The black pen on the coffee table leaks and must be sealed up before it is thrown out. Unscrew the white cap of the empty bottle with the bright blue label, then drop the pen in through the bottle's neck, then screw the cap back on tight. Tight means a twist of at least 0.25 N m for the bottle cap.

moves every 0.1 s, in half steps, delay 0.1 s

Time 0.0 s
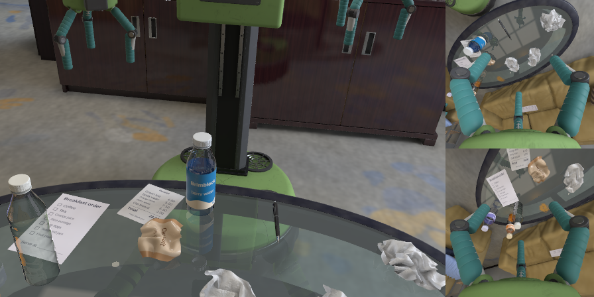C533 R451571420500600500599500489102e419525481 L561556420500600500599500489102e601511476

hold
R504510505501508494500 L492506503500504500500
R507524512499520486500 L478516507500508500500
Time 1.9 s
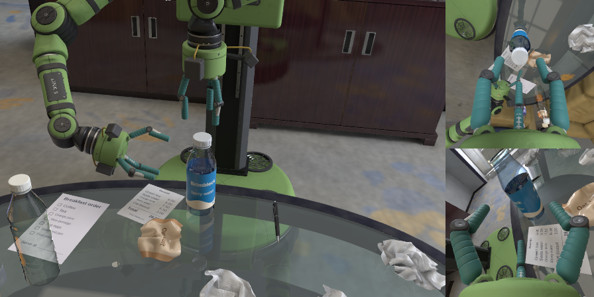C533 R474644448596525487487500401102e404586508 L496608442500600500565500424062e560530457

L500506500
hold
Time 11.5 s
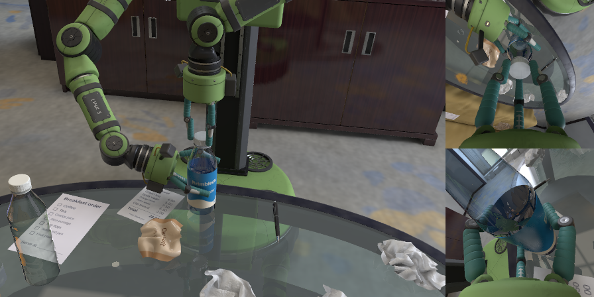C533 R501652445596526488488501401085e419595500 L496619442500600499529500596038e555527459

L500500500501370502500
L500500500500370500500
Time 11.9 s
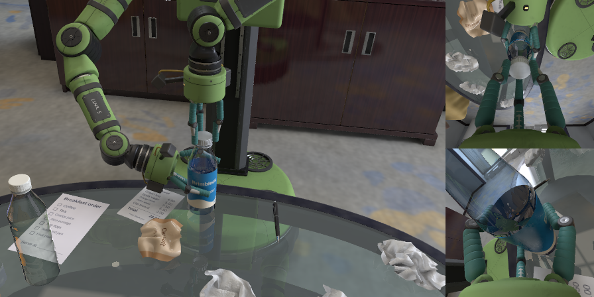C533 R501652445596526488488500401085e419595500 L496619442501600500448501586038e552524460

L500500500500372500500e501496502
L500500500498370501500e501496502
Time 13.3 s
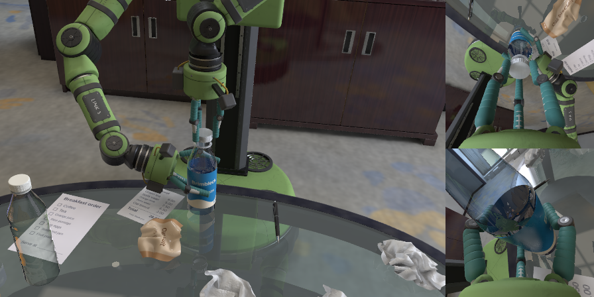C533 R501651444596526488487500401085e419595500 L496617442500600500444500417038e552522460

hold
L503486495
L513476484
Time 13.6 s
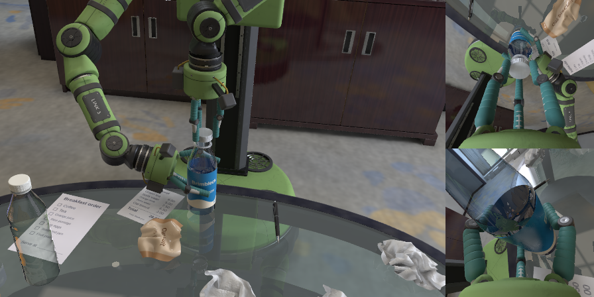C533 R501651444596526488487500401085e419595500 L496617442500600500444500417038e552522460

L538474454
L565488425
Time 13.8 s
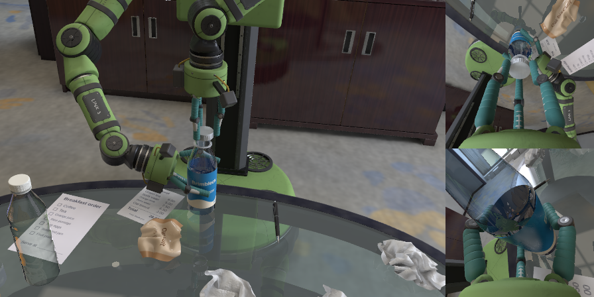C533 R501651444596526488487500401085e419595500 L498614440500600500444500417038e555521460

L584506403e568544482
L587528400e562560481
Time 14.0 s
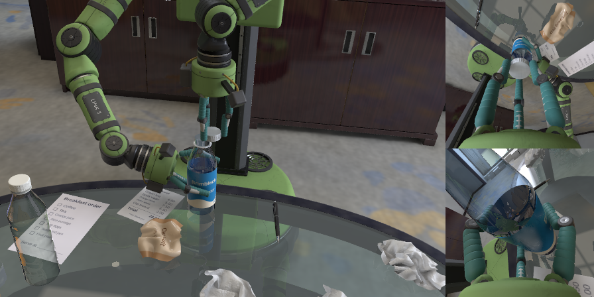C533 R501651445596526488487500401085e418595500 L505613432500600500444500417038e561524459

L574564416499498498500e542578482
L556598435e519590485
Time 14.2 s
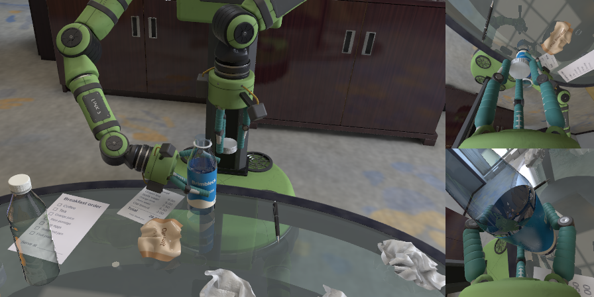C533 R501651444596526488487500401085e418595500 L513616423500600501444501417038e566531457

L536626459e497602487
L523638471
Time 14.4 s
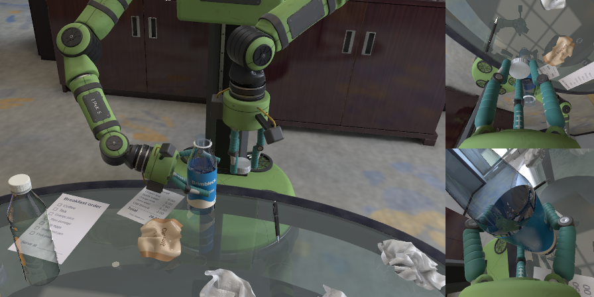C533 R501651444596526488487500401085e419595500 L518626417500600501444501417038e566540456

L513640484498498501500
L504634492e473606508
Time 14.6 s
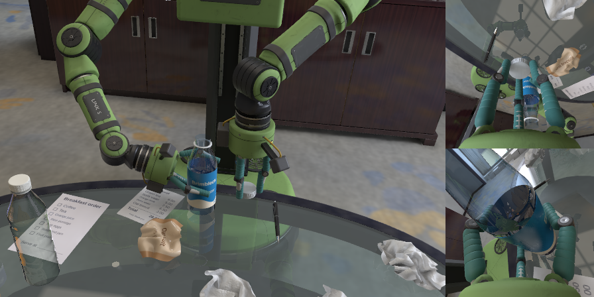C533 R501651444596526488487500401085e419595500 L520639415501600501445501417038e564550456

L500618497e473598514
L496600501
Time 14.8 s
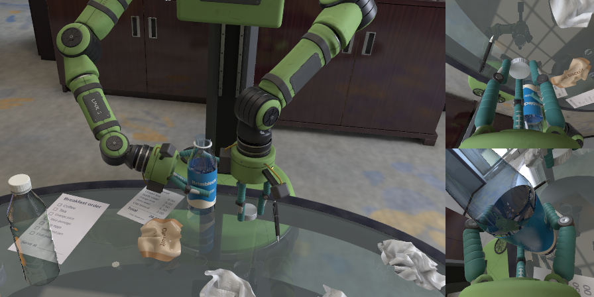C533 R501651444596526488487500401085e418595500 L521651414500600501445501416038e562560457

L496572501
L496548501
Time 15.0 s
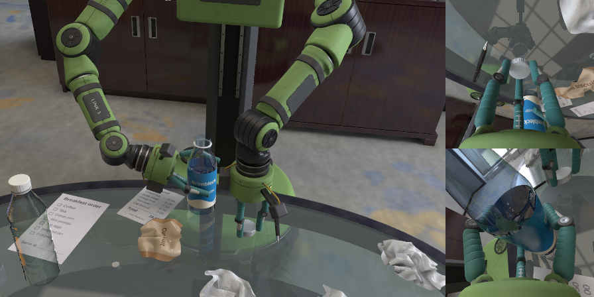C533 R501651444596526488487500401085e419595500 L521660414500600501445501416038e559567459

L497524500
L499510498497500500518
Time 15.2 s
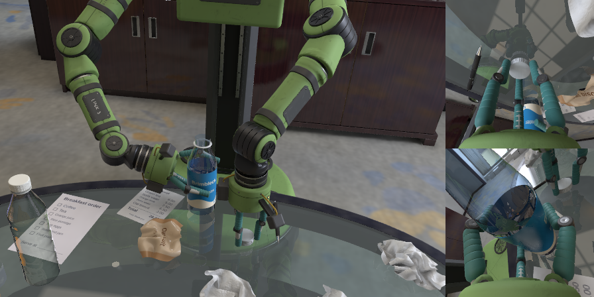C533 R501651444596526488487500401085e419595500 L521664414500600501445501416038e557569459

hold
L500500500500500500500
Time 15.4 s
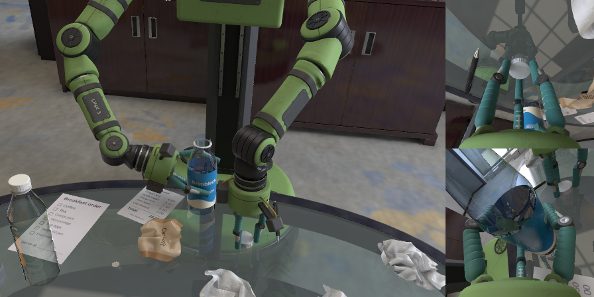C533 R501651444596526488487500401085e419595500 L521665414500600500445500416049e557569459

hold
hold
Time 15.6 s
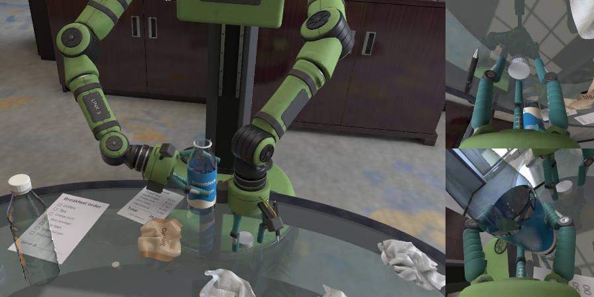C533 R501651444596526488487500401085e419595500 L521665414500600500445500416056e557569459

hold
L498484501
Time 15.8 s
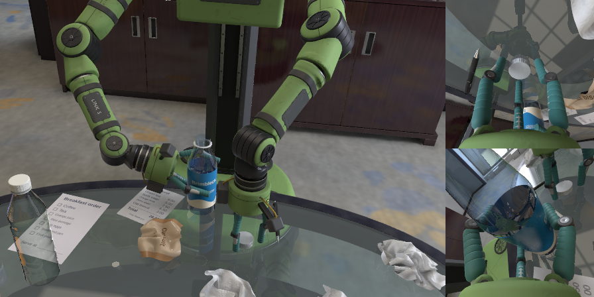C533 R501651444596526488487500401085e419595500 L521665414500600500445500416056e557569459

L502464503
L518440513
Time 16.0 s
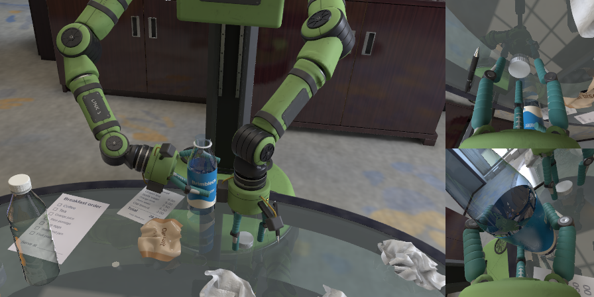C533 R501651444596526488487500401085e419595500 L520662414500600500445500416056e559567459

L538432531500500500488
L564450554e602436493
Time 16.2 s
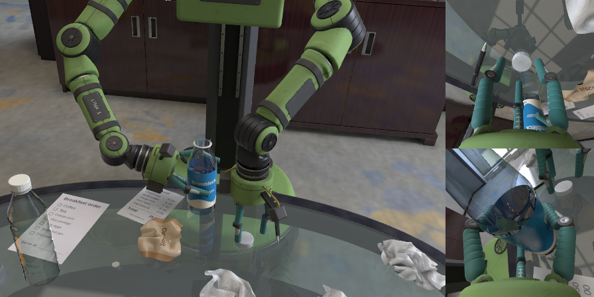C533 R501651444596526488487500401085e419595500 L523656417500600500445500416055e565560457

L580478569e614458509
L578500569e603486517
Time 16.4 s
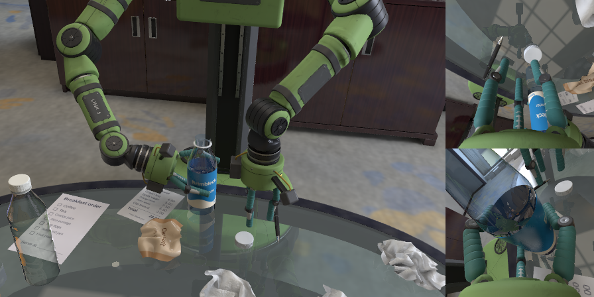C533 R501651445596526488487500401085e419595500 L531653423500600499445500416044e576555457

L558502551e575500517
L532502531e543506512
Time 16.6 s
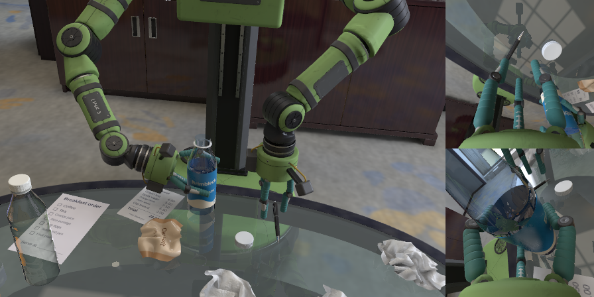C533 R501651444596526488487500401085e419595500 L537653428500600499445499416044e584554459

L516502513
hold
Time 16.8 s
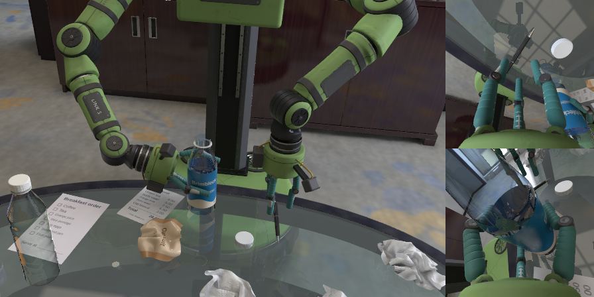C533 R501651445596526488487500401085e419595500 L538653430500600500445500416044e587555460

hold
hold
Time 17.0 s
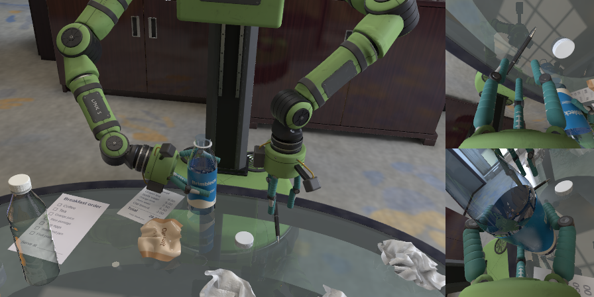C533 R501651444596526488487500401085e419595500 L539653430500600500445500416044e587555460

hold
L500512500
L501526502
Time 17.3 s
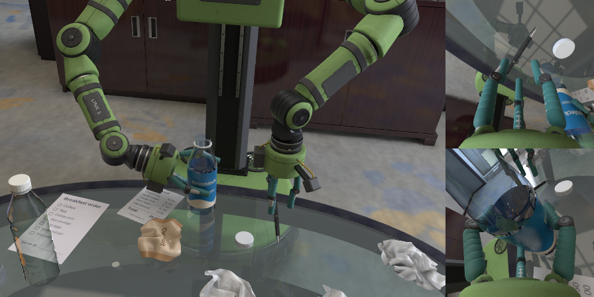C533 R501651444596526488487500401085e419595500 L539654430500600500445500416044e586555460

L501546502
L502556503
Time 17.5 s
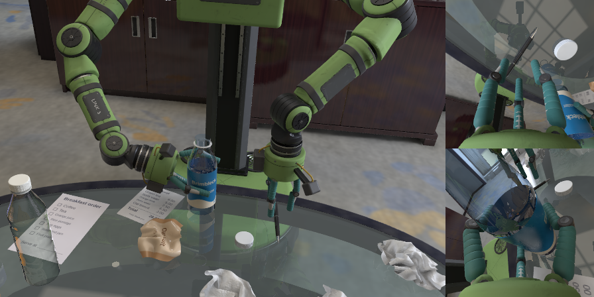C533 R501651444596526488487500401085e419595500 L539658430500600500445500416044e585558460

L501552502
L501538502
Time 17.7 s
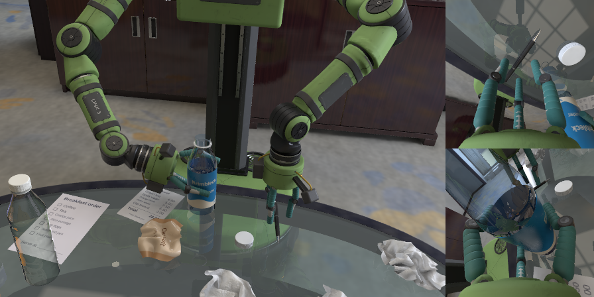C533 R501651444596526488487500401085e419595500 L539663430500600500445500416044e584561460

L500522500
L500510500500500500460
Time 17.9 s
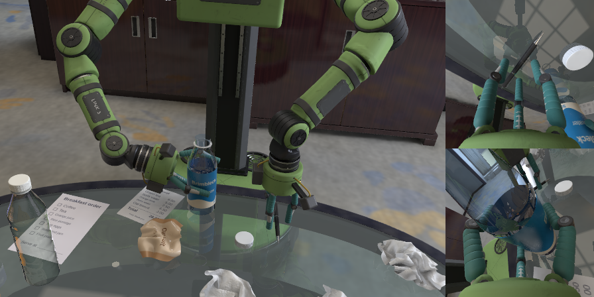C533 R501651444596526488487500401085e419595500 L539666430500600500445500416044e583563460

L500502500500500500460
L500500500500500500460
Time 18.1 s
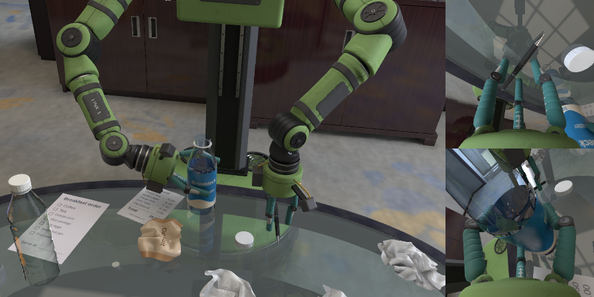C533 R501651444596526488487500401085e419595500 L539666431500600500445500416032e583564460

L500498500500500500468
hold
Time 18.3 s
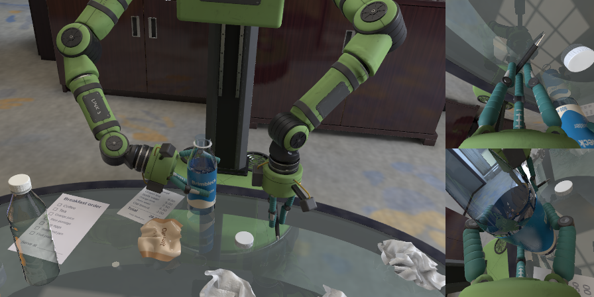C533 R501651444596526488487500401085e419595500 L539666431500600500445500416016e583563460

hold
L500498500
L500484500
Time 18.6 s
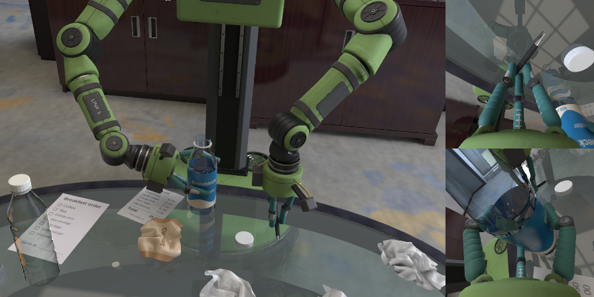C533 R501651444596526488487500401085e419595500 L539666431500600500445500416016e583563460

L500464500498500501500
L499428498499506508500
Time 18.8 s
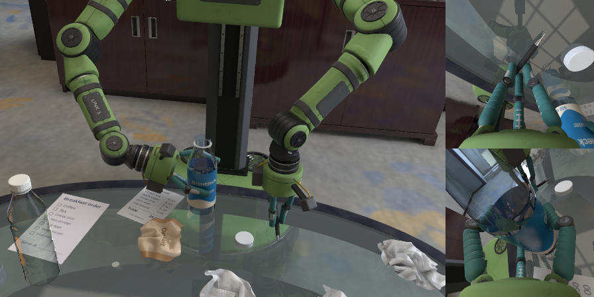C533 R501651444596526488487500401085e419595500 L539664430500600500445500416016e584561460

L499398498499518518500
L494376499496538539500
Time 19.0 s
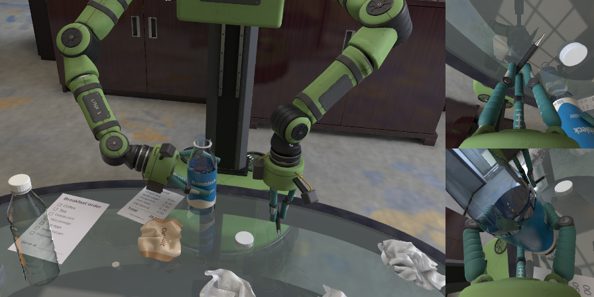C533 R501651444596526488487500401085e419595500 L539657430497600499443498418016e590556461

L490368503488554558500
L483366504478564571500
